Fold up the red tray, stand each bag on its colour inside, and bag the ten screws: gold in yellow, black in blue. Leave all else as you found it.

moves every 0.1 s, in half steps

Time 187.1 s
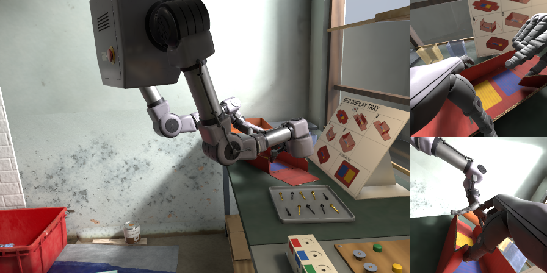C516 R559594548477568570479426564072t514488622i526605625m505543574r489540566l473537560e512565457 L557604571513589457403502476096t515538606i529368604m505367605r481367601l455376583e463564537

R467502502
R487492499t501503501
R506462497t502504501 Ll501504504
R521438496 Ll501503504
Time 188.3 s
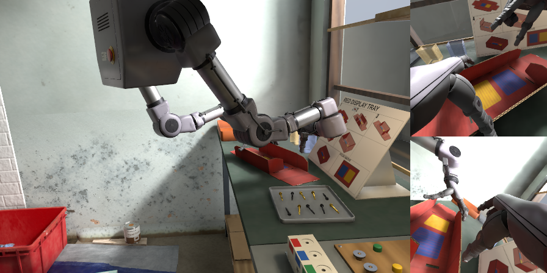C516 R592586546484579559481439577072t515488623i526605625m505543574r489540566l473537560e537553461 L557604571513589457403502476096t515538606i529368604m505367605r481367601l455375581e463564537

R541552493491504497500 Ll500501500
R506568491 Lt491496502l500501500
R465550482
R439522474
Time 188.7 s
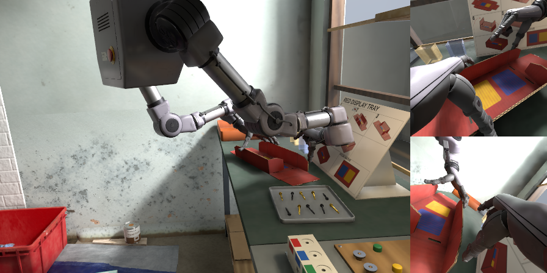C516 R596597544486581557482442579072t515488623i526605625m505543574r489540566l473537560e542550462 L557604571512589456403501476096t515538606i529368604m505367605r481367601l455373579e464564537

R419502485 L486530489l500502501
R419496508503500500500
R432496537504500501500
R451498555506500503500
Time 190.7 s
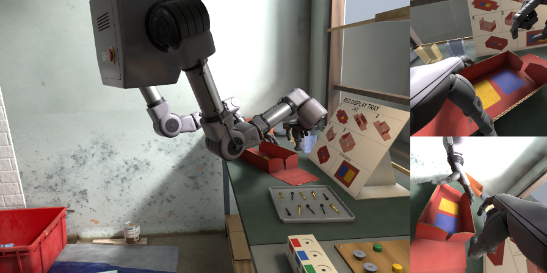C516 R585589533503595531500469595035t515513613i524582616m505543574r489540566l473537560e514563461 L557604571512589456403501476096t515538606i529368604m505367605r481367601l455373578e464564538

R511520424469518495500t500500498i500498496m500500499r500499500l500500499
R512530425472516495500t500504499i500497499r500500499 Ll501503503
R515544433480512497500t501508497i500493498m500500497r500501498l500501498
R515558442489508497500t500497499i500502498m500500501r500500501l500500501
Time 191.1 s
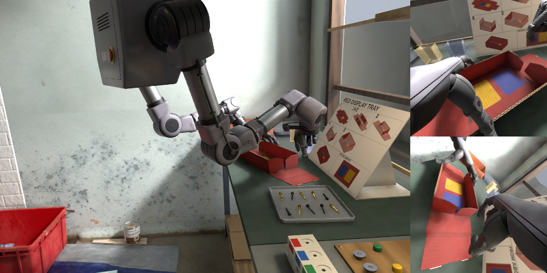C516 R589595518509599512511487599026t516519612i523575615m505543573r489540564l473538558e512565457 L557604571512589456403501476096t515538606i529368604m505367605r481367601l455373579e464564537

R515572448
R514574455497500500500
R507548470i500502500 Li500500501
R501518487
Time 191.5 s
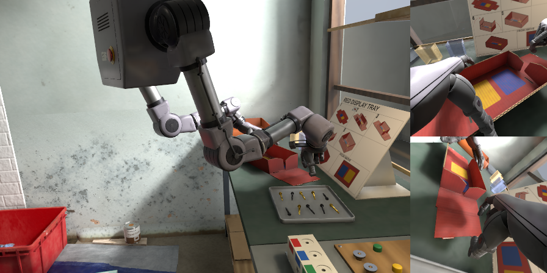C516 R592607509509599509512490599033t515513611i524579612m505543574r489540566l473537560e514566448 L557604571512589456403501476096t515538606i529368604m505367605r481367601l455373579e464564537

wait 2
Li500501500
Lt491495502
R494502497
R493502496
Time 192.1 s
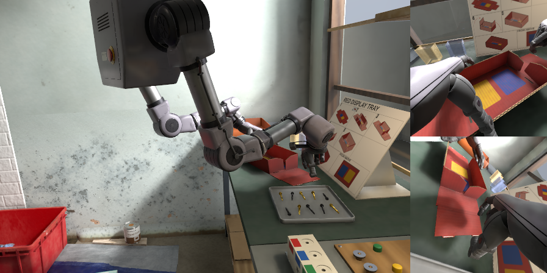C516 R592608509510599509512490599033t515513611i524579612m505543574r489540566l473537560e514566448 L557604571512589456403501476096t515538606i529368604m505367605r481367601l455373579e464564537

R493502496
hold
hold
R496526501
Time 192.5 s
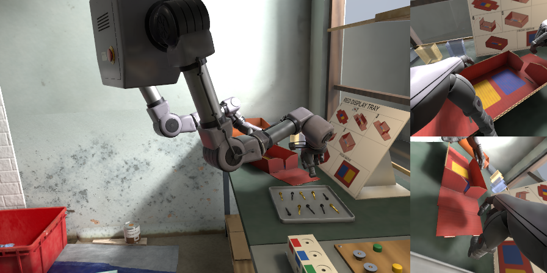C516 R592608509510599509512490599033t515513611i524579612m505543574r489540566l473537560e513566448 L557604571512589456403501476096t515538606i529368604m505367605r481367601l455373579e464564537

R493548504
R492546506
R492526509
R490510513
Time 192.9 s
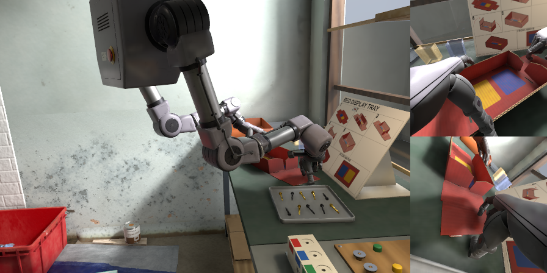C516 R591615510510599509512490599033t515513611i524579612m505543574r489540566l473537560e513566449 L557604571512589456403501476096t515538606i529368604m505367605r481367601l455373579e464564537

R487506516
R489498511
R492490506t501501501
R493480504
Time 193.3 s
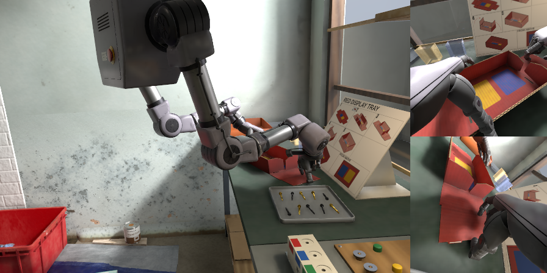C516 R590615512510599509512490599035t514511612i524579612m505543574r489540566l473537560e512566451 L557604571512589456403501476096t515538606i529368604m505367605r481367601l455373579e464564538

R492468506503498500500
R487454510507494501500t503503499
R483442517514488503500t503504499
R478436528521482504500t504504499
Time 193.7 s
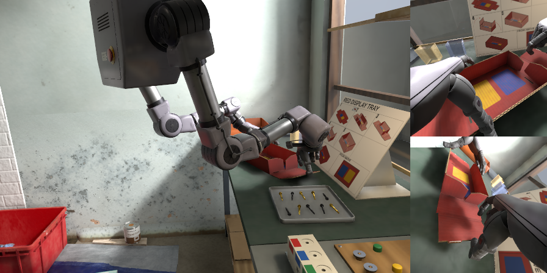C516 R589606514509599514507486599035t514511612i524579612m505543574r489540566l473537560e512566451 L557604571512589456403501476096t515538606i529368604m505367605r481367601l455373579e464564538

R472436540525478505500t504505498
R468436550527474507500
R465442553527474507500
R469456548523476508500
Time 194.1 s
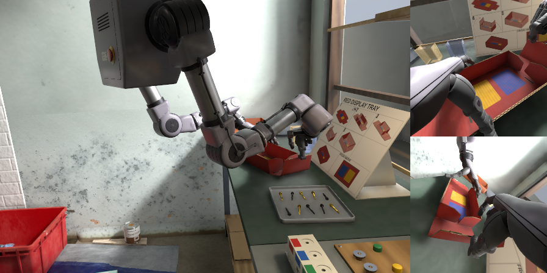C516 R584592524502595532491469595032t516514610i524579612m505543574r489540566l473537560e516565452 L557604571512589456403501476096t515538606i529368604m505367605r481367601l455373579e464564538

R472472543518482507500
R476480538516484507500t501501500
R475484537514486506500
R478490537514486506500t500501501
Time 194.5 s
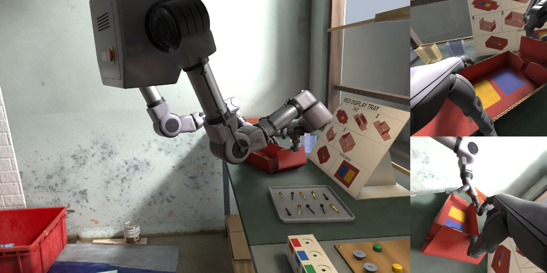C516 R579587533493590542481457589032t517514610i524579612m505543574r489540566l473537560e518564456 L557604571512589456403501476096t515538606i529368604m505367605r481367601l455373579e464564538

R476496536516484507500t499501501 Lt491494503
R478498534514484508500t499500501 Ll501503503
R479500535513486507500
R476508541507492504500t499500500
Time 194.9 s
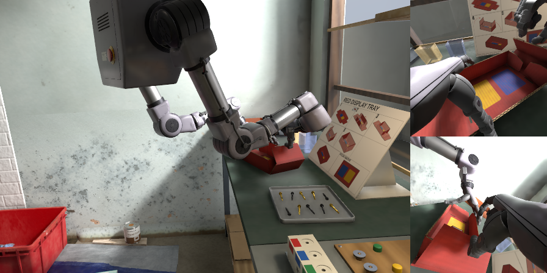C516 R575586540485586549475449582032t517515611i524579612m505543574r489540566l473537560e521562460 L557604571512589456403501476096t515538606i529368604m505367605r481367601l455373578e464564538

R478508540t499499501
R490482510t498499501 Ll501503503
R507454473500500500500t498497503i500502502 Ll501503503
R519466438500498500500t499495505i500504505
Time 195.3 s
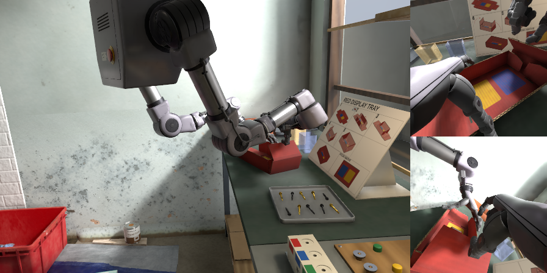C516 R573582544483585550474447581034t515513612i524580613m505543574r489540566l473537560e520561462 L557604571512589456403501476096t515538606i529368604m505367605r481367601l455373579e464564537

R523496416500494500500t500497503i500502502
R526518402500494500500t500496505i500503505
R528524398501494501500t501499502i500501502
R528526398501494501500t500496505i500504506
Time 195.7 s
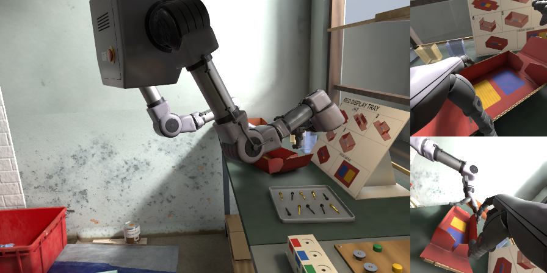C516 R579582526482585550471447579041t515508618i524584619m505543574r489540566l473537560e527562446 L557604571512589456403501476096t515538606i529368604m505367605r481367601l455373579e464564537

R528528395499494501500t500498504i500501502
R528526398499494501500t500497505i500504506
R525524404500494500500t501496503i501506504
R515516436500496500500t501493502i501509503
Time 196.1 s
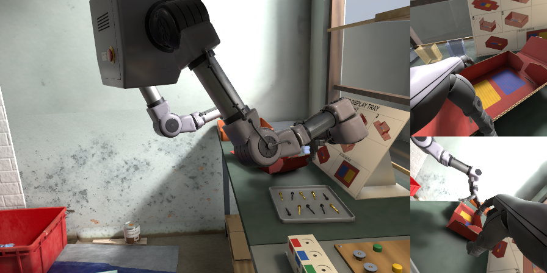C516 R585587506480585549467447578048t515504623i524590625m505543574r489540566l473537560e534559428 L557604571512589456403501476096t515538606i529368604m505367605r481367601l455373579e464564538

R503508475t500494501
Rt499495500
Rt500497500
hold
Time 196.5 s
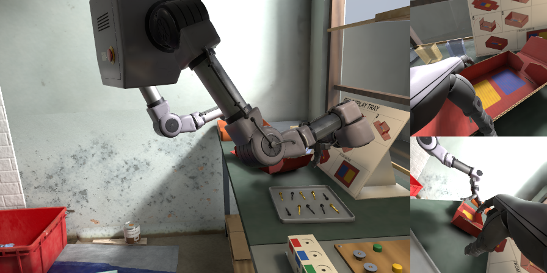C516 R586588503479585549467447578058t515497624i525596625m505543574r489540566l473537560e534558426 L557604571512589456403501476096t515538606i529368604m505367605r481367601l455373579e464564537

Rt500498500i500502500m500500504 Li500500501l501503503
Rt500496500i500505500m500505523 Ll501503503
Rt500494500i501506500m500528544 Ll501503503
Rt500493499i501506499m500552543 Lt492494503l501503503
